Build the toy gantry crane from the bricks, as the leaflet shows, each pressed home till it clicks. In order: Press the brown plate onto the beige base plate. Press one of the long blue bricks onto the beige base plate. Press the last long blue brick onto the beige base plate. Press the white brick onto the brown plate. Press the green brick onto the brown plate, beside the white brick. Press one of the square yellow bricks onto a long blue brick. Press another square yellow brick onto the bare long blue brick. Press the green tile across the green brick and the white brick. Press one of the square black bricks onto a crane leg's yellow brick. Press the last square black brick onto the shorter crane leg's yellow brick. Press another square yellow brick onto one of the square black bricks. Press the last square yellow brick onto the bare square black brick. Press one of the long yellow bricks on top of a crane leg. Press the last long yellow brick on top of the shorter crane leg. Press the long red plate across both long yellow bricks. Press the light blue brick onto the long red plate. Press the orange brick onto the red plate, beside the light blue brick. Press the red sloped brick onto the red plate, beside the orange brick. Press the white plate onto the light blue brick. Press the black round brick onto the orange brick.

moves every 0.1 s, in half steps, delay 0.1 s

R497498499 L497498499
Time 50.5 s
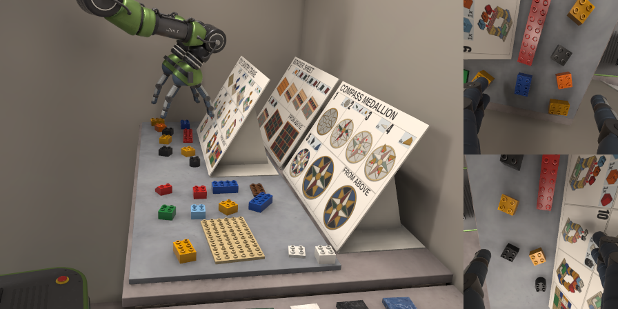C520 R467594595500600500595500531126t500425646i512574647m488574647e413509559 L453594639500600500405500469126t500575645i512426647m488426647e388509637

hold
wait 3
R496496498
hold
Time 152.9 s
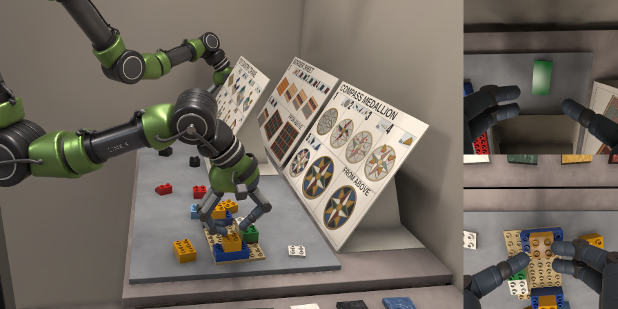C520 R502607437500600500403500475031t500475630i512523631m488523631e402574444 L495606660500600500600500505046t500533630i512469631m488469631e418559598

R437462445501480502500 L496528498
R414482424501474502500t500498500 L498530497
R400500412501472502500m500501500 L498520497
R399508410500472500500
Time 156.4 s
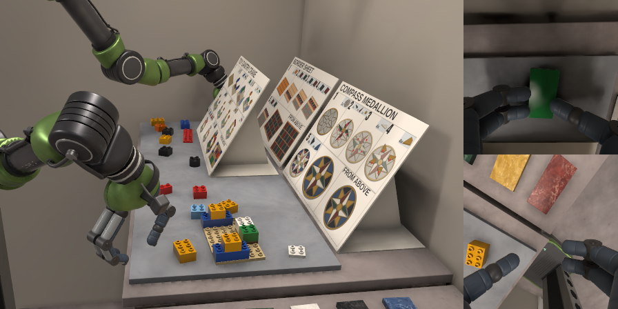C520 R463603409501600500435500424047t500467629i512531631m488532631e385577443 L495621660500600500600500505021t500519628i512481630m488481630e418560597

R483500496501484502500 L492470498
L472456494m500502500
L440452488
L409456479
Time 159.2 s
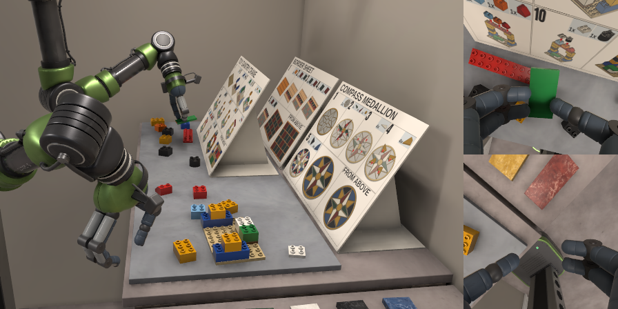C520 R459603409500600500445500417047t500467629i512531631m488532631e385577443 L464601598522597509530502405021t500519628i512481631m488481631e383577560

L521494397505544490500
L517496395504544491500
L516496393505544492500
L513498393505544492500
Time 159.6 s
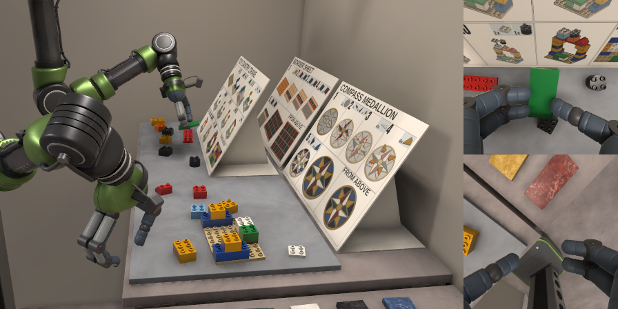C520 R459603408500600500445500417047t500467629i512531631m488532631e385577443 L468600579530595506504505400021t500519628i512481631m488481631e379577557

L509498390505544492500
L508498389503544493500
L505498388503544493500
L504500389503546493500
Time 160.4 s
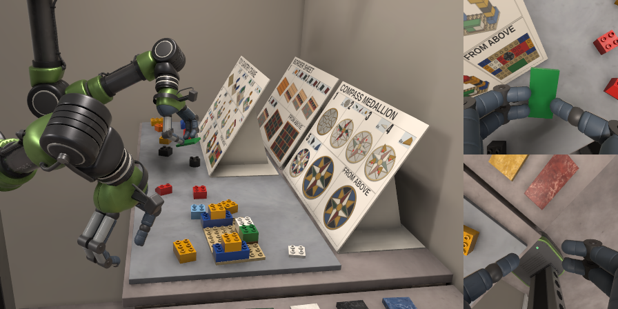C520 R459603408500600500445500417047t500467629i512531631m488532631e385577443 L471600540538592493452513413021t500519628i512481631m488481631e377577558

L499504390502544492500
L499506392504544491500
L498506395504544491500
L500508398504544491500
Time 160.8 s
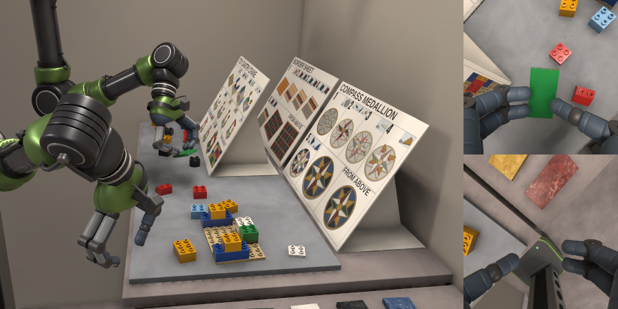C520 R459603408500600500445500417047t500467629i512531631m488532631e385577443 L471601517540590484430519431021t500519628i512481631m488481631e383577557

L502508402505544490500
L504510405507544489500
L505510410508544486500
L505510414508542486500
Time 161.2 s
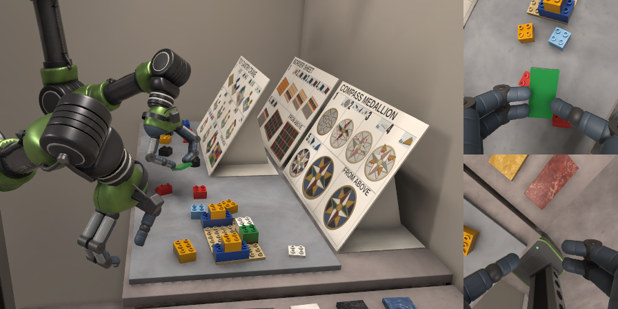C520 R459603408500600500445500417047t500467629i512531631m488532631e385577443 L471603502540589478417525450021t500519628i512481631m488481631e388577554

L506512419508542486500
L507512425509542485500
L508512429509542485500
L508514434511540484500
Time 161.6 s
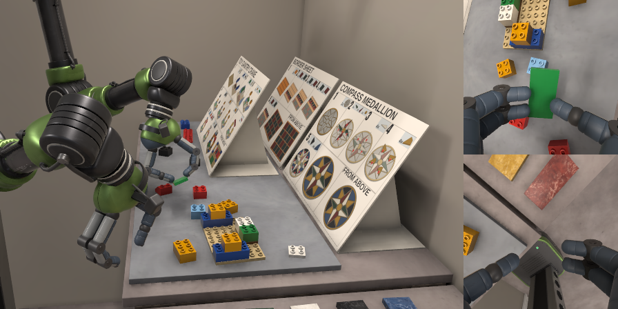C520 R459603408500600500445500417047t500467629i512531631m488532631e385577443 L473605487541587472410535475021t500519628i512481631m488481631e394576549

L508516438512540485500
L511516441512540485500
L509514447514540484500
L509514450514540484500
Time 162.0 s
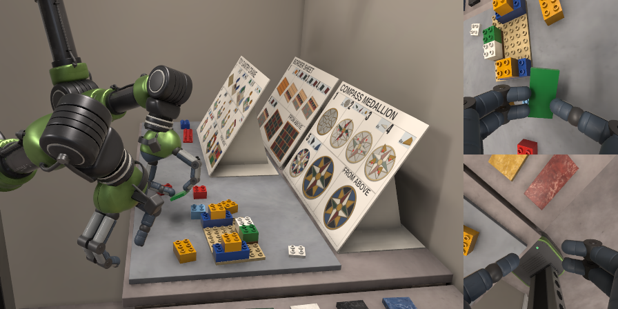C520 R459603408500600500445500417047t500467629i512531631m488532631e385577443 L474608475542585468410544500021t500519628i512481631m488481631e400574543

L510514451515540486500
L510514456516540488500
L508514457516540488500
L509512459516540488500
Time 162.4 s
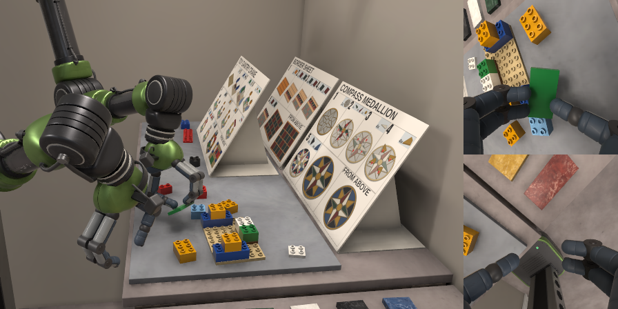C520 R459603408500600500445500417047t500467629i512531631m488532631e385577443 L476611466541584465418551526021t500519628i512481631m488481631e404571537

L508510460517540489500
L510508463518540491500
L508506464518540491500
L506504472515532493500
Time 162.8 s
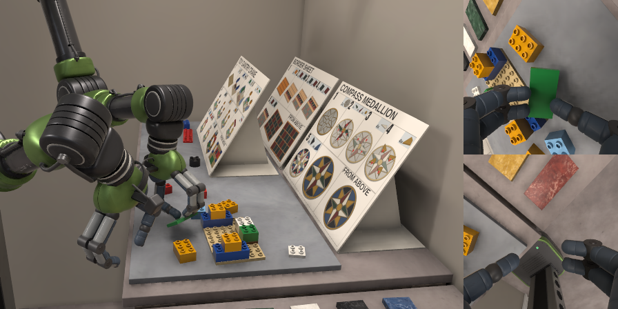C520 R459603408500600500445500417047t500467629i512531631m488532631e385577443 L478613458538585464431552550021t500519628i512481631m488481631e408568530

L502502485510520496500
hold
L498498501
hold
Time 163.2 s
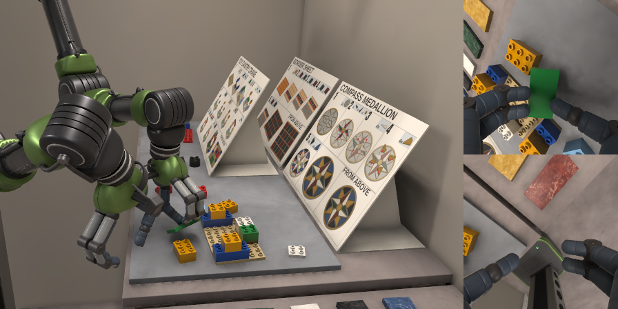C520 R459603408500600500445500417047t500467629i512531631m488532631e385577443 L479614455535587465441550563021t500519628i512481631m488481631e411566526

hold
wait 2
R498498504 L500500504
hold
hold
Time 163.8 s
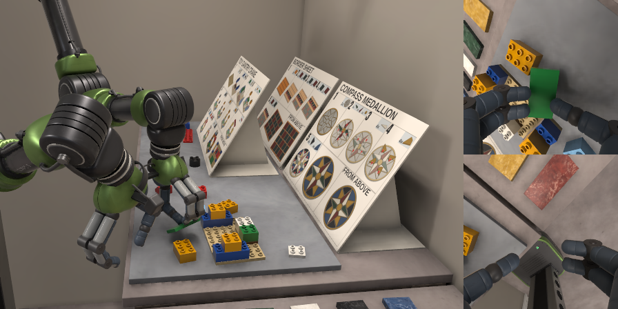C520 R459603408500600500445500417047t500467629i512531631m488532631e385577443 L479614455535587465441550563021t500519628i512481631m488481631e411566526

hold
hold
L504496491505514497500
L508496479513528494500
L512492471517538494500
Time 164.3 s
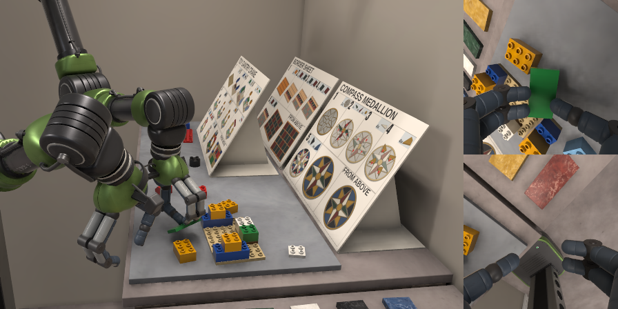C520 R459603409500600500445500417047t500467629i512531631m488532631e385577443 L479614455535587465442550564021t500519628i512481631m488481631e411566525

L512492471521540496500
L515486474521540496500
L517482478521540496500
L519476481521540496500
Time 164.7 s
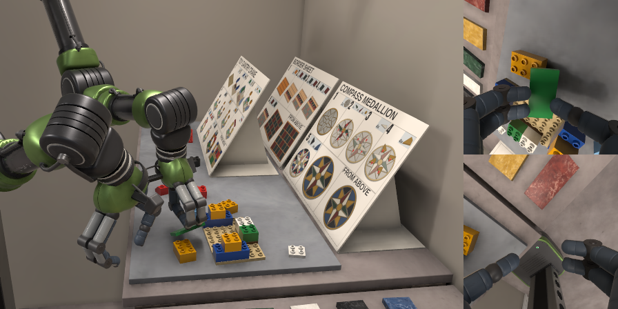C520 R459603408500600500445500417047t500467629i512531631m488532631e385577443 L482613449529590467461543581021t500519628i512481631m488481631e415561518

L521472484520540497500
L521466489521538499500
L524462492522538498500
L524454497522538498500
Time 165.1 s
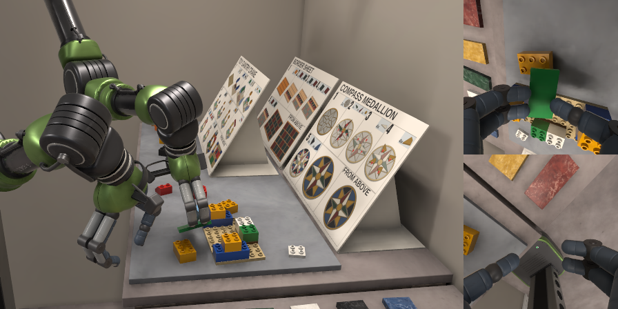C520 R459603409500600500445500417047t500467629i512531631m488532631e385577443 L486609446523593472483532593021t500519628i512481631m488481631e419555511

L524450501521540499500
L525446506521540499500
L525444510522540501500
L526438515522540501500
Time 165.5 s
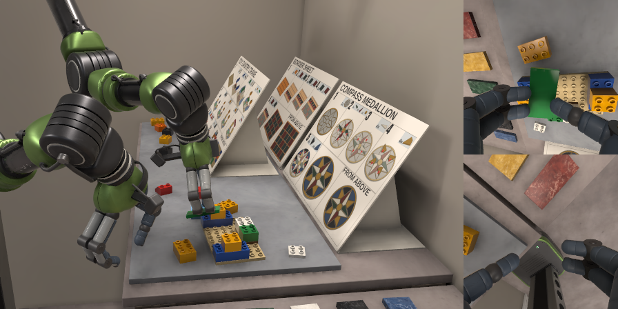C520 R459603409500600500445500417047t500467629i512531631m488532631e385577443 L491600446518596480509518598021t500519628i512481631m488481631e424548505

L525434517520540502500
L524430523519538504500
L523428526520538506500
L521430529521538511500
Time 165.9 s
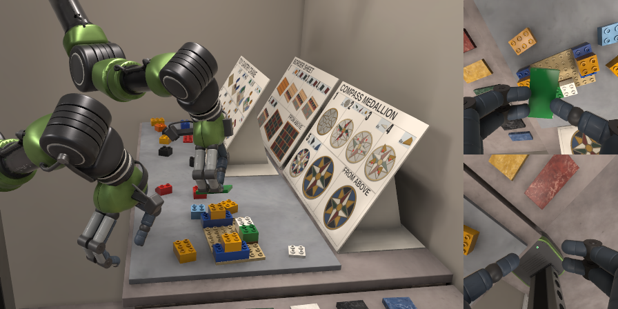C520 R459603409500600500445500417047t500467629i512531631m488532631e385577443 L495588449512599489533507594021t500519628i512481631m488481631e427543503

L523436528518538514500
L532456525516538514500
L542482518509540511500
L545518512506542506500
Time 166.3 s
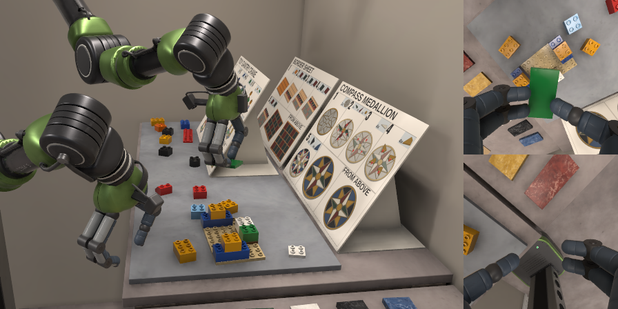C520 R459603409500600500445500417047t500467629i512531631m488532631e385577443 L499579453504600497551500586021t500519628i512481631m488481631e431539502

L540542503501544502500
L527560502500546500500
L520568502499546498500
L513572501499546498500
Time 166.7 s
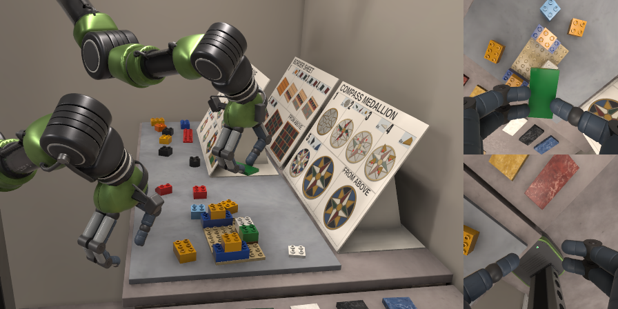C520 R459603409500600500445500417047t500467629i512531631m488532631e385577443 L507584454500600500572500569021t500519628i512481631m488481631e433538503

L508574502499544498500
L504576502499544498500
L501572502499544498500
L501560502499536498500
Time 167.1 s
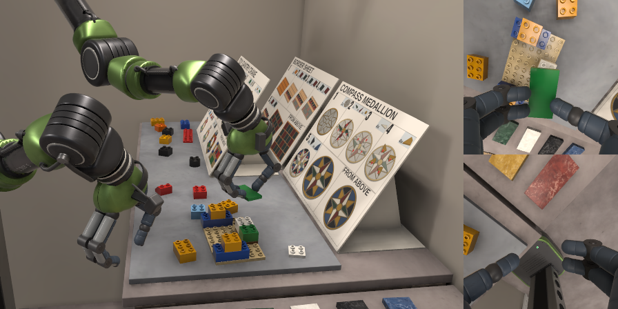C520 R459603409500600500445500417047t500467629i512531631m488532631e385577443 L509598454500600500588500547021t500519628i512481631m488481631e432543507

L498544501497528499500
L499532503497520499500
L499522503499516498500
L499514503
